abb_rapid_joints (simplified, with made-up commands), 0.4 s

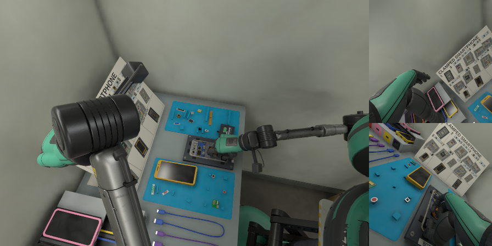R joints -22 42 -5 133 18 -57 27, 370 -228 866, 11 2 -99, 98 15 11, 8, tips 16 31 103, 18 65 108, 7 43 74, -10 40 66, -22 39 60. L joints 90 9 -46 70 39 -103 39, 600 40 1255, 0 0 -100, -100 0 0, 96, tips 15 12 123, 21 -106 124, 4 -106 125, -13 -107 122, -28 -104 102. Torso joints 323. Base. Camera 377 127 1617, 20 -51 -84, -94 -35 -1
T_ROB_R: MoveAbsJ [-21.9,42.5,-5.1,133.0,17.6,-56.6,26.6], v10, fine, tool0;
T_ROB_R: g_MoveTo 8.0;
T_ROB_R: Set_thumb [16.5,31.1,103.1];
T_ROB_R: Set_index [17.7,64.9,108.2];
T_ROB_R: Set_middle [6.6,43.4,73.6];
T_ROB_R: Set_ring [-9.8,40.1,65.8];
T_ROB_R: Set_little [-21.5,38.7,59.5];
T_ROB_L: MoveAbsJ [89.9,8.7,-45.6,70.0,39.2,-102.9,38.9], v10, fine, tool0;
T_ROB_L: g_MoveTo 96.0;
T_ROB_L: Set_thumb [15.1,12.0,123.1];
T_ROB_L: Set_index [21.1,-105.7,124.2];
T_ROB_L: Set_middle [4.0,-106.2,125.3];
T_ROB_L: Set_ring [-12.5,-106.9,121.5];
T_ROB_L: Set_little [-28.1,-104.4,102.2];
Set_torso [322.7];
Set_base [0.0,0.0,0.0];

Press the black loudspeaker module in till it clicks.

T_ROB_R: MoveAbsJ [-21.7,41.7,-5.9,131.5,16.5,-55.5,26.6], v20, fine, tool0;
T_ROB_R: g_MoveTo 10.4;
T_ROB_R: Set_thumb [17.9,28.9,106.8];
T_ROB_R: Set_index [17.8,64.5,108.2];
T_ROB_R: Set_middle [6.6,43.7,72.9];
T_ROB_R: Set_ring [-9.8,40.5,65.6];
T_ROB_R: Set_little [-21.3,38.7,59.5];
T_ROB_L: MoveAbsJ [90.2,8.2,-45.7,68.6,39.1,-102.3,38.4], v20, fine, tool0;
Set_torso [321.9];
Set_base [-0.1,0.0,0.0];
